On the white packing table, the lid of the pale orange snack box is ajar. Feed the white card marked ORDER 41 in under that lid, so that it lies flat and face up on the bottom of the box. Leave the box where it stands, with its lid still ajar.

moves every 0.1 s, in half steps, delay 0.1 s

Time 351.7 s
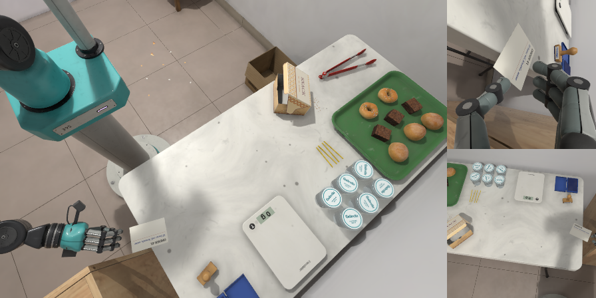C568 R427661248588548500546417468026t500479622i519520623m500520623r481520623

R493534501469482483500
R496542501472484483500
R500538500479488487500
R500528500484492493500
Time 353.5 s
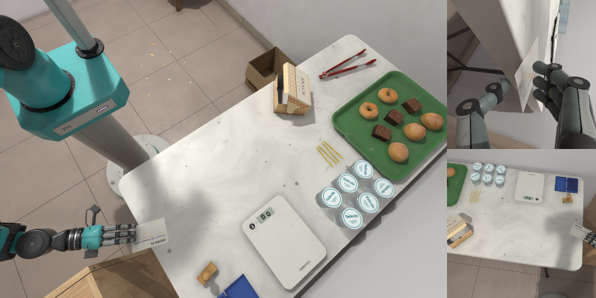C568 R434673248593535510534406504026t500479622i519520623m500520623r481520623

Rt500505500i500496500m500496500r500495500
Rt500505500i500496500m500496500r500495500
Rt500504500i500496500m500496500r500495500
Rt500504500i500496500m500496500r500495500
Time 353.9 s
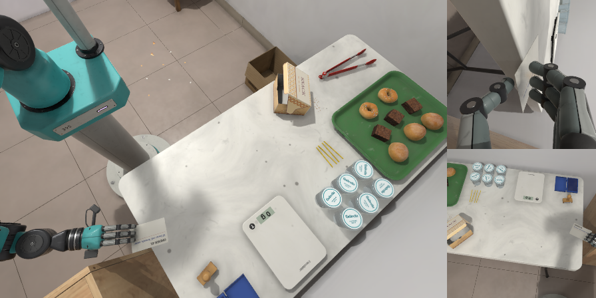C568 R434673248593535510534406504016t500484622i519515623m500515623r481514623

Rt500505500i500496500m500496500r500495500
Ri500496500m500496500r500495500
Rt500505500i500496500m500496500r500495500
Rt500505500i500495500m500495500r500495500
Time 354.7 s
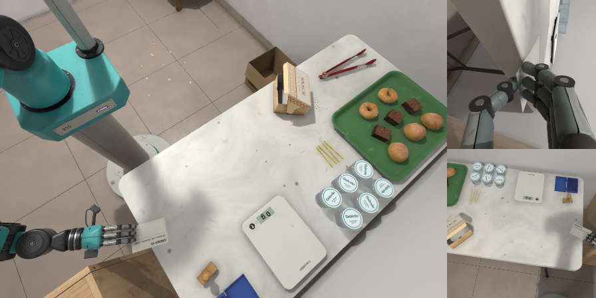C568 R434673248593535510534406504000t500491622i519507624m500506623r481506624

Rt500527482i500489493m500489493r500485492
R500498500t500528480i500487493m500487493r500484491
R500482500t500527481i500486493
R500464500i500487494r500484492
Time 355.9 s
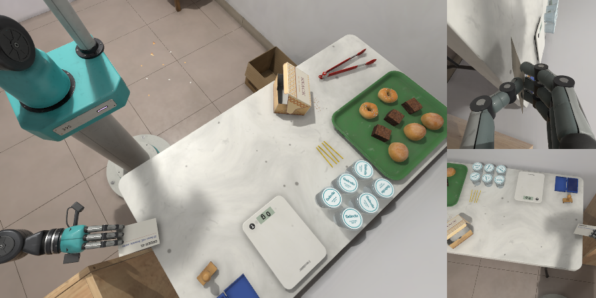C568 R433654248593535510534406504000t500496620i519506623m500505622r481504623

R503498503
R514494517500502503500t500523484i500484492r500483491
R530488538499502510500
R550478561497504517500
R564472580497504523500
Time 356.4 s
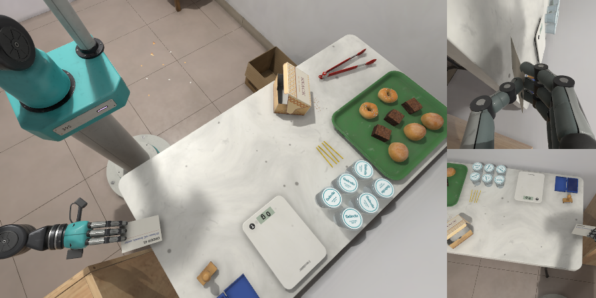C568 R436653252592537509537407504000t500496620i519506623m500505622r481504623

R572468592496506527500
R575468597496506527500
R575470597497506525500
R579470602497506525500
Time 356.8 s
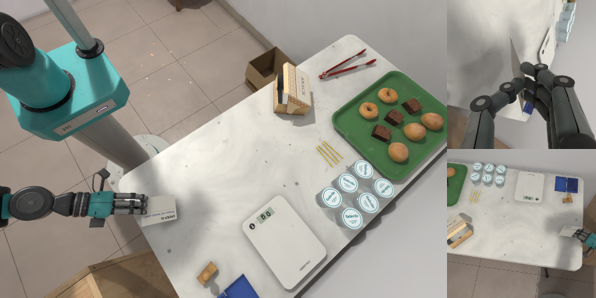C568 R450647270585553504553415504000t500496620i519506623m500505622r481504623

R579472599497506523500
R579472599497504520500
R578474600499504518500
R577476599499506516500
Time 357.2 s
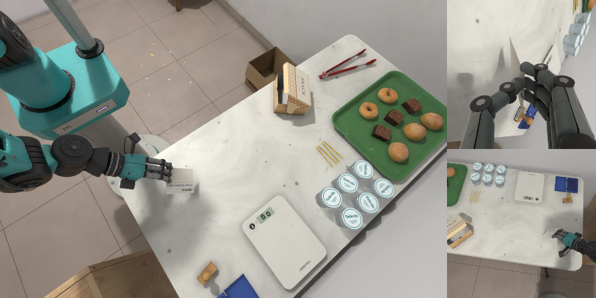C568 R466641291574567500567426504000t500496620i519506623m500505622r481504623

R578478600497506514500
R579480602497506511500
R579482602497506508500
R577486602499506507500
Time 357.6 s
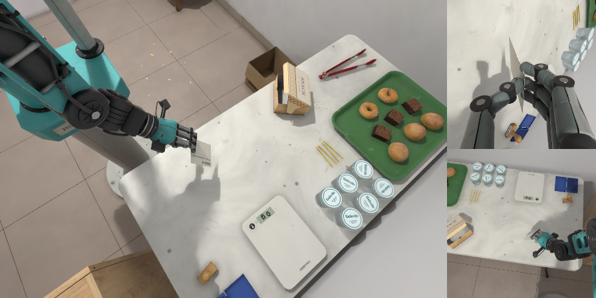C568 R482637312567574496574433503000t500496620i519506623m500505622r481504623

R577486602499506504500
R575490600497508500500t500522485i500484491
R577492602497508497500
R577494602496506496500
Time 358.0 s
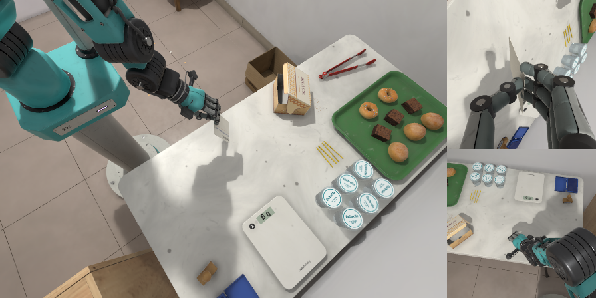C568 R498634333565576492576435501000t500496620i519506623m500505622r481504623

R577496602494506494500
R575496603494506492500
R575498603493506490500
R575500600491506489500
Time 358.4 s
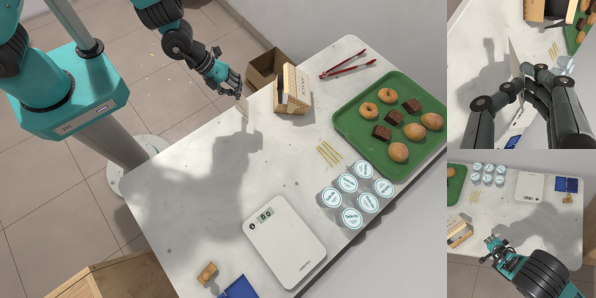C568 R515633354568572486573432500000t500496620i519506623m500505622r481504623

R571502596493506487500
R567502589493506487500
R554500573494504489500
R540500554496502493500
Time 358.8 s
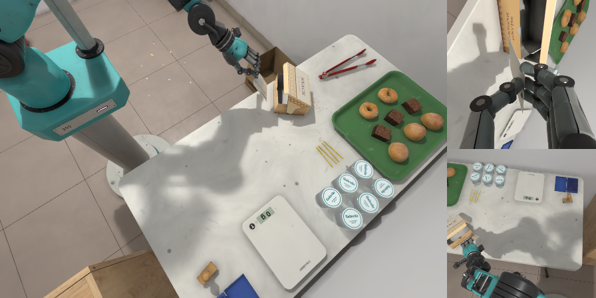C568 R530633374573566479567426501000t500496620i519506623m500505622r481504623

R521500527
hold
hold
Rt500522486i500484491m500485492r500482490
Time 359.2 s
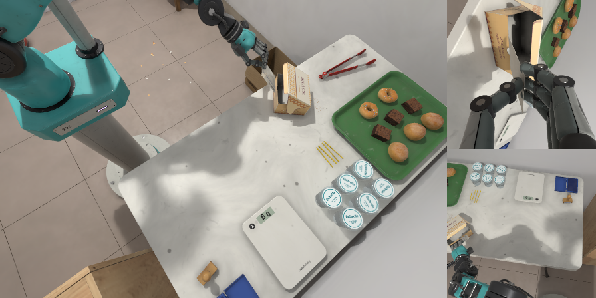C568 R535633381574563477565424502000t500496620i519506623m500505622r481504623

R500500500
hold
R508504497500500497500
R525514491497498494500
R537524489
R534532491497498497500
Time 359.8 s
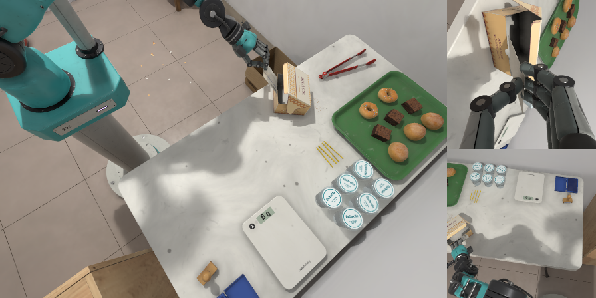C568 R538634380576561477563423503000t500496620i519506622m500505622r481504623

R527536496
R524538499
R524536499
R521534499
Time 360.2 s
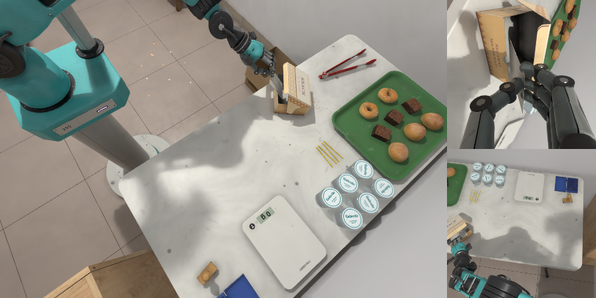C568 R544641379576560477563422504000t500496620i519506622m500505622r481504623

R520532497
R521532499
R521530499
R520530500
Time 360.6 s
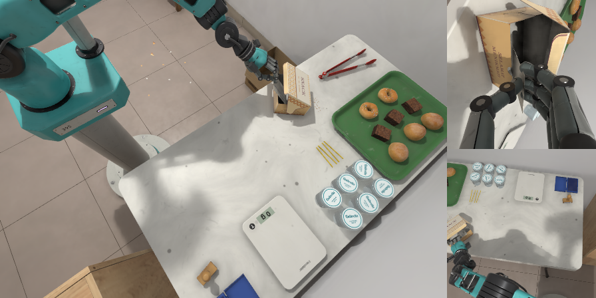C568 R549648379576560477563422504000t500496620i519506622m500505622r481504623

R514524500
R506516500
R501506499t500511494i500491496m500492496r500490495
Rt500499500i500499500m500499500r500499500
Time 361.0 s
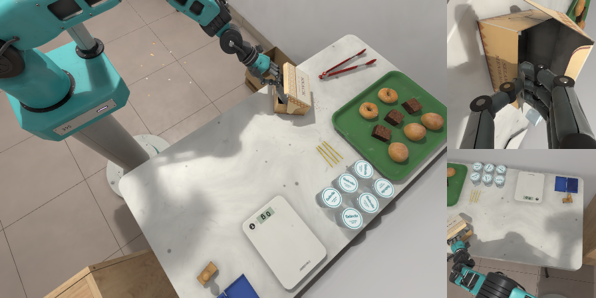C568 R552653379576560477563422504000t500496620i519506622m500505622r481504623

Ri500501500m500501500r500501500
hold
Rt500500499i500501499m500501499r500501499
Rm500501500
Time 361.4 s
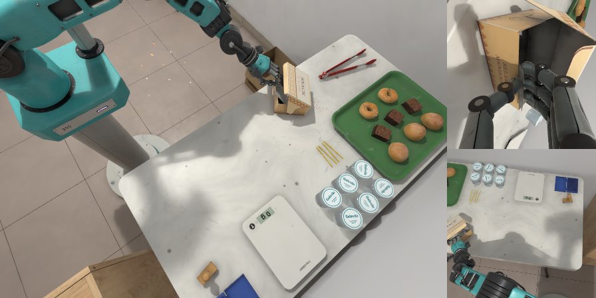C568 R552654379577560477562422504000t500493621i519507623m500507623r481506624

Rt500495500i500505500m500505500r500505500
Rt500493501i500506500m500506500r500508500
Rt500493501i500504500m500504500r500506500
hold
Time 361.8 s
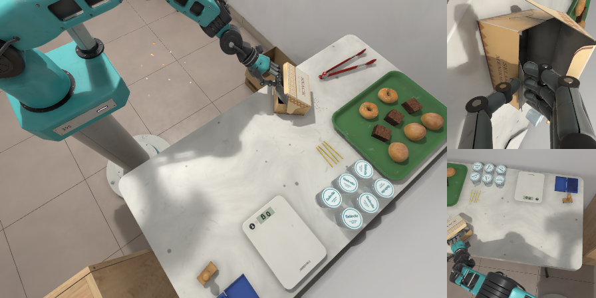C568 R552654379577560477562422504005t500490620i519511623m500510623r481510623

Rt500498501i500500501
hold
hold
R484488501t500496500i500504500m500505501r500504500
R470476499496498499500t500494500i500506500m500507501r500506500
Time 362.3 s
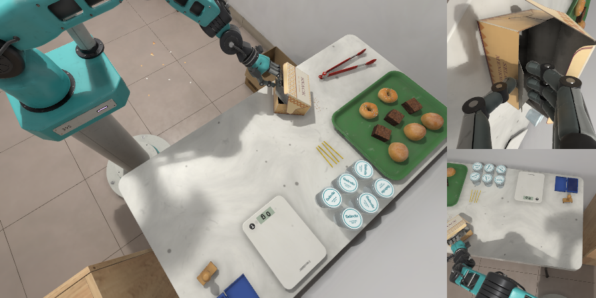C568 R552654379577560477562422504011t500486622i519513623m500512623r481513623

R469476489486490497500t500494500
R476488476477482497500
R480494466472476494500
R482494468470476493500
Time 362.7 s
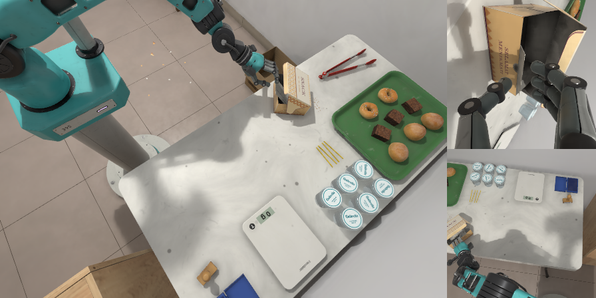C568 R546649376579557477561422515023t500481622i519518623m500518623r481518623

R487500473476480496500
R496504482483488497500
R507514490490494499500
R516522496
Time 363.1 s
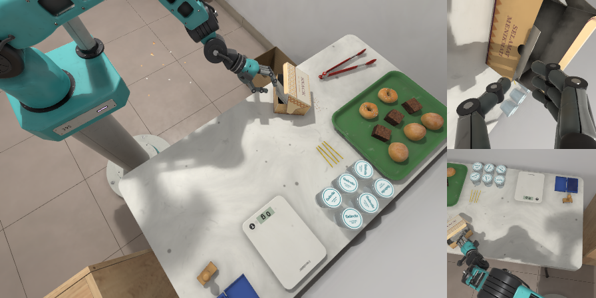C568 R544649371584550480554424537024t500480622i519519624m500519624r481519623

R520524497
R518522499
R518520499
R518516499
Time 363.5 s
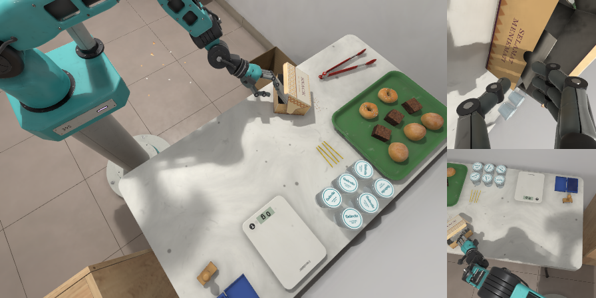C568 R547654370584550480554425539024t500480622i519519623m500519624r481519623

R516512499
R511508500
hold
R501502501
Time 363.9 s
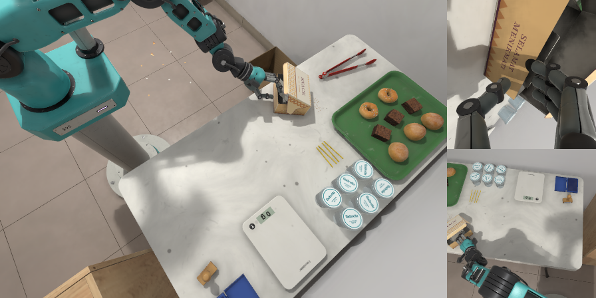C568 R551656370584550480554425539024t500480622i519519623m500519624r481519623

hold
hold
R486486500
R470472501t500499500i500502500m500502500r500501500
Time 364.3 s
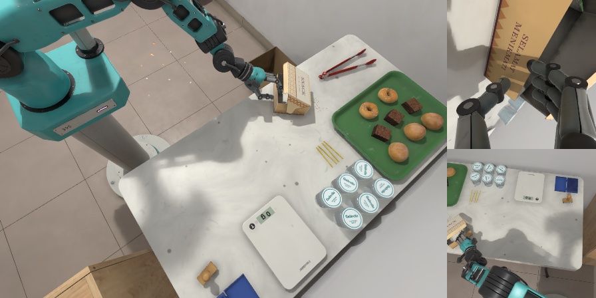C568 R551657370584550480554425539024t500480622i519519623m500519624r481519623

R458456503t500495500i500505500m500505500r500505500
R452444503t500492500i500508500m500508500r500508500
R446434503t500489500i500510500m500510500r500511500
R445434504t500488500i500512500m500511500r500512500
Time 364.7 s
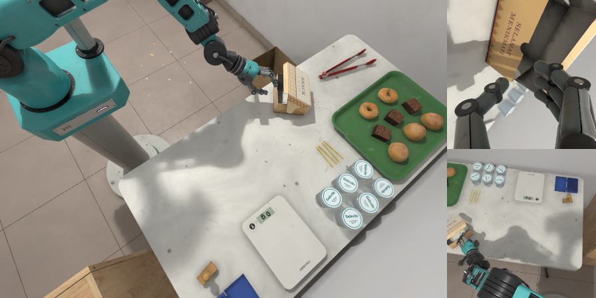C568 R543648370584550480554425539032t500476622i519523624m500523624r481523623

R453444504t500487500i500512500m500512500r500512500
R465458501t500488500i500511500m500511500r500511500
R482480501
hold
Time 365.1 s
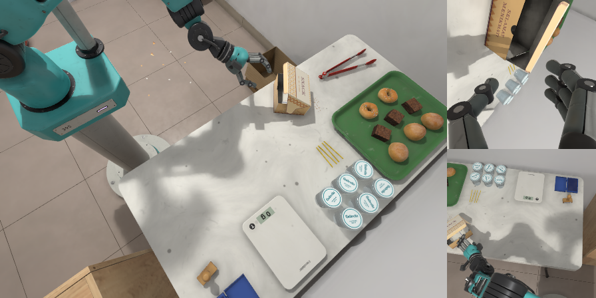C568 R533636371584550480553425539058t500463622i519536624m500536624r481536623

hold
hold
hold
hold
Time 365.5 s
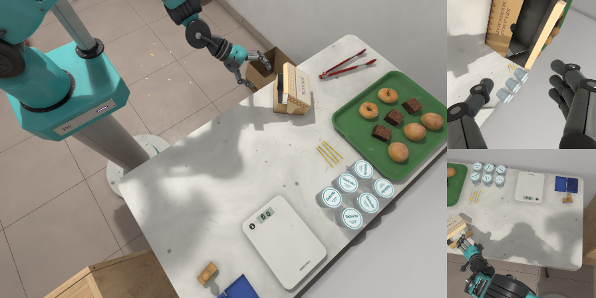C568 R532635371584550480554425539066t500459622i519540624m500540624r481540623

hold
hold
hold
hold
